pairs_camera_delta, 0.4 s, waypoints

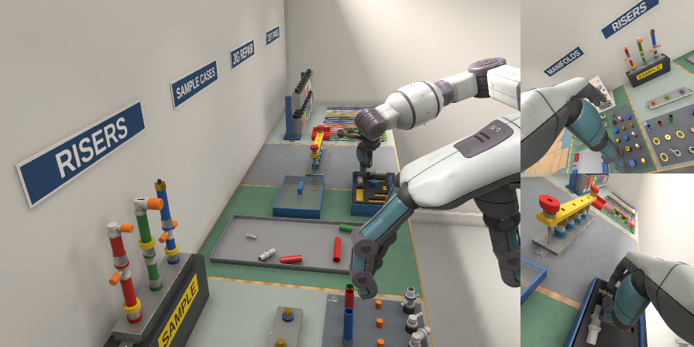R 388 3 1537, 4 94 34, 30 -34 89, 9, tips 24 37 133, 26 79 135, 9 55 89. L 178 98 409, 6 91 42, 100 -2 -9, 119, tips 22 14 152, 30 -130 154, 6 -130 154. Base. Camera 714, -6 -91 -41

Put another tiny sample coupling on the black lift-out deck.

R: position x=-5 y=-19 z=-10 rotation rx=+0.0 ry=-0.9 rz=-0.4 grip=+1 thumb thumb_x=+0 thumb_y=-1 thumb_z=+0 index index_x=+0 index_y=-1 index_z=+0 middle middle_x=+0 middle_y=-1 middle_z=+3 | L: position x=+0 y=+0 z=+0 | base forward=+0 left=+0 turn_left=+0.0
